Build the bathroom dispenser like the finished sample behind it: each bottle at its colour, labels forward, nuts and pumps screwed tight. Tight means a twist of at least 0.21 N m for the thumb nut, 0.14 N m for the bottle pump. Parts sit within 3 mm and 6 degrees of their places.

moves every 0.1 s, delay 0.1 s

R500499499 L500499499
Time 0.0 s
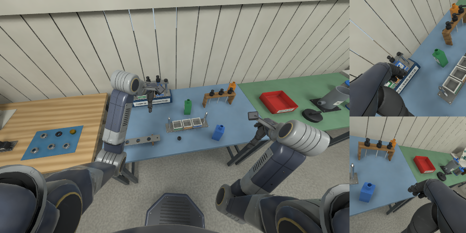C553 R584618314491599507560500580096t515488623i521606624m504606625r487607622l472604602e550632256 L475614361505600503476504403096t515512623i521394624m504394625r487393622l472396602e440621288

hold
Ri501500500r500489501l500498501
Ri502500500m501500500r500458494l502476507
Rm502500500r502436467l506446496
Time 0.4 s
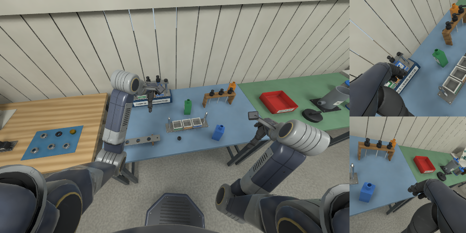C553 R584618314491599507560500580096t515488623i522605624m504606625r487600622l472603603e550632256 L475614361505600503476504403096t515512623i521394624m504394625r487393622l472396602e440621288

Rr503448447l507438468
Ri501500500r502476456l504462454
Rl502488462
Rl500500484
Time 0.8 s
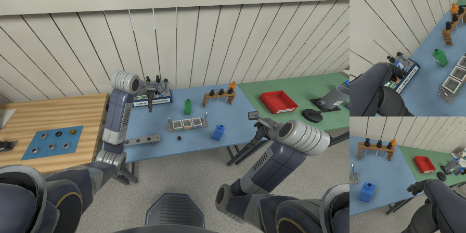C553 R584618314491599507560500580096t515488623i524605624m506606625r490540571l478539565e550632256 L475614361505600503476504403096t515512623i521394624m504394625r487393622l472396602e440621288

Rt500501500i500498501m500499500r500501495l501500494 Lt500499500i500501500m500501500r500501500
R499502501502498498500t500503501i500496501 L495501498503501500500t500491501i500509501m500509500r500509500l500507504
R497505504504495496500t500510503i500493502m500495501r500500496l501500498 L488502497507501501500t500489501i500513501m500512500r500512500l500509505
R496508507506491494500t500502501i500499500m500498500r500500499 L480504496511502502500t500486501i500513501m500512500r500512500l501509504
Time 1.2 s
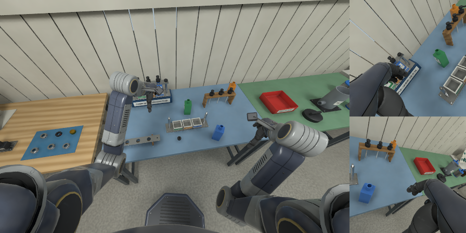C553 R584619314493599509558497582096t515490624i524602625m506605625r490540567l479539559e550632254 L474614361505600506475507404092t515507624i521400625m504399625r487398622l472399604e440621287

R496510510508489492500i500502500 L473506495514504502500t500494500i500505500m500505500r500505500l501504502
R495512512508487491500t500496499l500500501 L465511495515506503500t500495500i500504500m500505500r500505500l500502501
R495512512508486491500 L460515496514507504500t500495500m500502500r500504500l500503501
R496512512508486491500 L458519497510508505500t500486500i500507500m500504500
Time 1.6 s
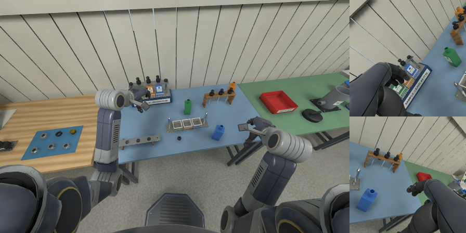C553 R582623320502598519541482590096t515491624i524603625m506603625r490540566l479539559e551634240 L460618360503596526467526409073t515497624i521410625m504408625r488408622l472406607e438628273

R496513512507486492500 L457522498506510506500t500495500i500502500m500501500l500502501
R497513511505485492500 L458526499503510506500t500503500i500499500m500501500l500501501
R498513511504484493500 L459528499501509505500
R498512510502484494500 L462529498500509502500l500501500
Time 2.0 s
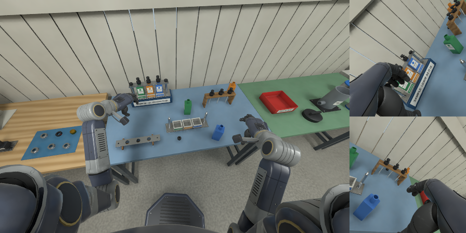C553 R581629326509595528517471594096t515490624i524603625m506604625r490540566l479539560e552633229 L442629360499594534453530417066t515492625i521412626m504410625r488410622l472409608e438632261

R497512510501483494500 L465530498500508500500l500499500
R498512509500483494500 L470527498500506499500
R498512509499483495500 L477522498500504498500l500499500
R498512509499483495500 L487513499500502498500
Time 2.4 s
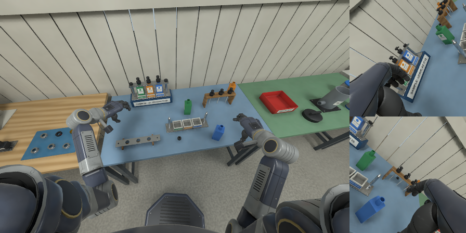C553 R580635332509595531486470594096t515490624i524603625m506604625r490540566l479539560e551633233 L426642360504594534444530423069t515495624i521411626m504410625r488410622l472408608e436631260

R498512509499483495500 L496505499500501499500
R499512508499483495500
R499512508499483494500
R498512509499483494500
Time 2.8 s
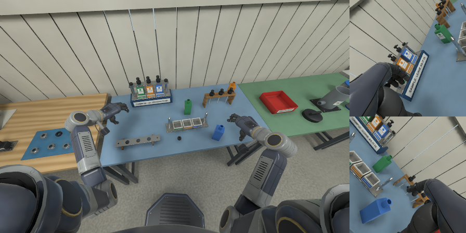C553 R579640335509594532462474589096t515490624i524603625m506604625r490540566l479539560e550634239 L425644360506594534443531424069t515495624i521411626m504410625r488410622l472408608e435631260

R498512509499483495500
R498512509499483495500
R498512509499483495500
R498513509499483496500
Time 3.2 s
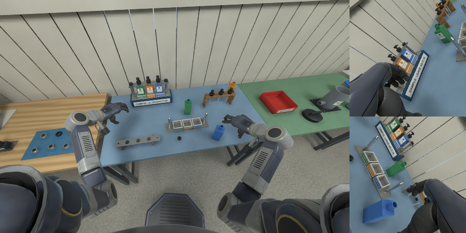C553 R578647341508594533436480574096t515490624i524603625m506604625r490540566l479539560e551633252 L425644360506594534444531423069t515495624i521411626m504410625r488410622l472408608e435631260

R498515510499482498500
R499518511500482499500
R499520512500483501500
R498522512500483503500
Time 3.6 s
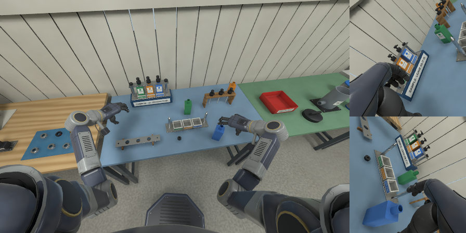C553 R577655346500594533418481554096t515490624i524603625m506604625r490540566l479539560e553630262 L425644360506594534444531423069t515495624i521411626m504410625r488410622l472408608e435631260

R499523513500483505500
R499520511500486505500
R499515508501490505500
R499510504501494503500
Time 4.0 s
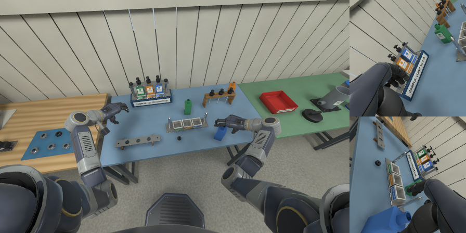C553 R576663351487594532410475536096t515490624i524603625m506604625r490540566l479539560e558627271 L425644360506594534444531423069t515495624i521411626m504410625r488410622l472408608e435631260

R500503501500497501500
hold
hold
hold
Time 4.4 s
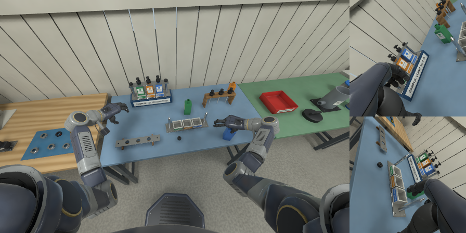C553 R575665352484593532409473532096t515490624i524603625m506604625r490540566l479539560e560625274 L425644360506594534444531423069t515495624i521411626m504410625r488410622l472408608e435631260

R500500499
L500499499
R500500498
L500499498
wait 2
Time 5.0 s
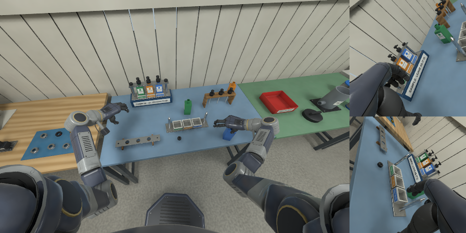C553 R575665351484593532409473532096t515490624i524603625m506604625r490540566l479539560e560625274 L425644359506594534444531423069t515495624i521411626m504410625r488410622l472408608e435631260

R500498499
R500490499
R500479499
R500471499e497497507
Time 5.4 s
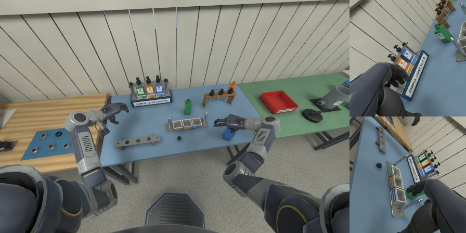C553 R575661351484593532409473533096t515490624i524603625m506604625r490540566l479539560e560625274 L425644359505594534444531423069t515495624i521411626m504410625r488410622l472408608e435631260

R500468499
R500471499
R500478499
R500488499
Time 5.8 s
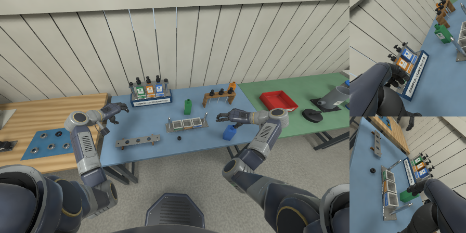C553 R576648351484593532409473533096t515490624i524603625m506604625r490540566l479539560e559624277 L425643359506594534444531423069t515495624i521411626m504410625r488410622l472408608e436631260

hold
hold
hold
R510507499501500496500
R522516498502499492500
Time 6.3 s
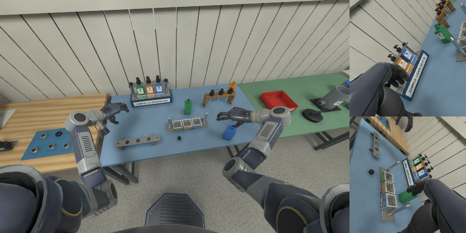C553 R576648351485594532409474532096t515490624i524603625m506604625r490540566l479539560e560624277 L425643359506594534444531423069t515495624i521411626m504410625r488410622l472408608e435631260

R528525498502498489500
R530530498503498487500
R525527498502498490500
R516521498501499493500
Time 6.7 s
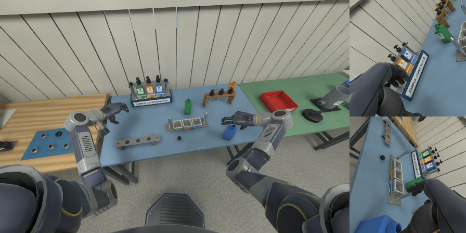C553 R587658351498594534405487530096t515490624i524603625m506604625r490540566l479539560e563624276 L425643359506594534444531423069t515495624i521411626m504410625r488410622l472408608e435631260

R507511499
R502503498
hold
hold
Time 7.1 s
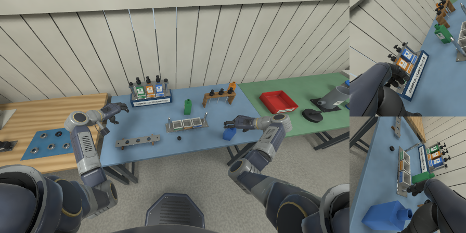C553 R592664351503594535404492529096t515490624i524603625m506604625r490540566l479539560e564624276 L425643359506594534444531423069t515495624i521411626m504410625r488410622l472408608e435631260

hold
hold
hold
R499498499
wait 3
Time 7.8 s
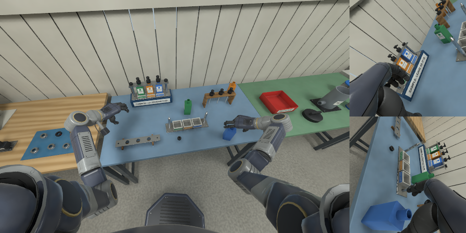C553 R592663351503594535404492529096t515490624i524603625m506604625r490540566l479539560e564624276 L425643359506594534444531423069t515495624i521411626m504410625r488410622l472408608e435631260

R503500500500499503500
R505500500499498507500
R505500500499498508500
R504501500500499506500
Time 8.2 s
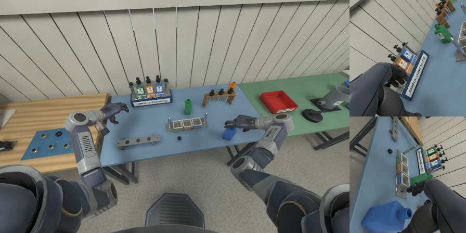C553 R593664351496594534405486527096t515490624i524603625m506604625r490540566l479539560e567622278 L425643359506594534444531423069t515495624i521411626m504410625r488410622l472408608e435631260

R502500499500500504500
hold
hold
hold
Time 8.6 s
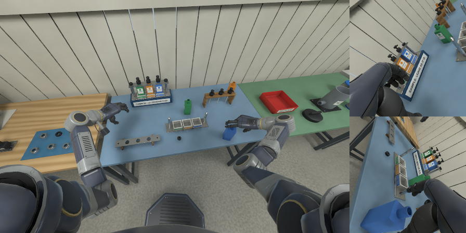C553 R593664351491594534405481527096t515490624i524603625m506604625r490540566l479539560e569621279 L425643359505594534444531423069t515495624i521411626m504410625r488410622l472408608e435631260

R499508501t500505501i500496500m500496500
R498515504t500513501i500488500m500488500
R498517506i500488500m500488500
R499517506500499499500t500510500i500489500m501488500
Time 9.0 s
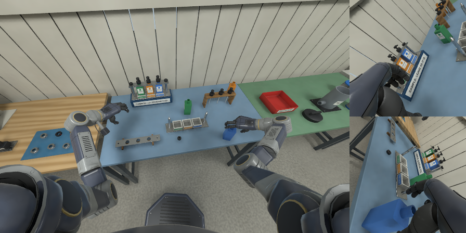C553 R593669353491594534405482527077t515501625i524592625m506594625r490540566l479539560e570620280 L425643359506594534444531423069t515495624i521411626m504410625r488410622l472408608e435631260

R499517505t500508499i500488500m501488500
R498515504t500509499i500488500m500488500
R498508502t500510500i500489500m500488500
R499505499t500511500i500495500m500489500
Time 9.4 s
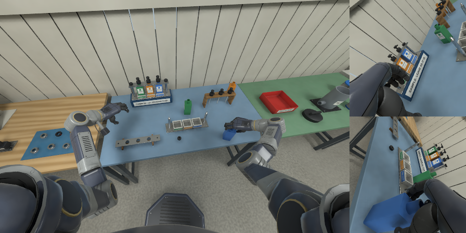C553 R592675355492594534405482526055t515510624i524580626m506581625r490540566l479539560e572619281 L425643359505594534444531423069t515495624i521411626m504410625r488410622l472408608e435631260

Rt500510500i500495500m500495500
Rt500505499m500498499l500501499
Rt501517497i499490498m499492497r500500497l500501498
R499499499t502529494i499484497m499485495l501500497
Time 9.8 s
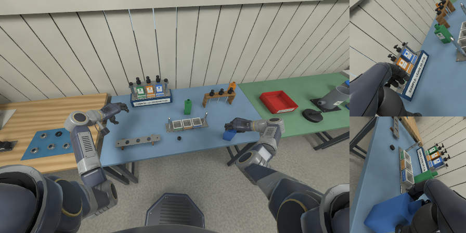C553 R592676355492594534405482526049t515513624i524577626m507578626r490540566l479539559e572618281 L425643359506594534444531423069t515495624i521411626m504410625r488410622l472408608e435631260

Rt502532492i498484496m499484495r500500497l501500497
Rt503534491i498482496m500483495r500500497
Rr500500497l501501497
Rr500500497
Rr500500497l500500498
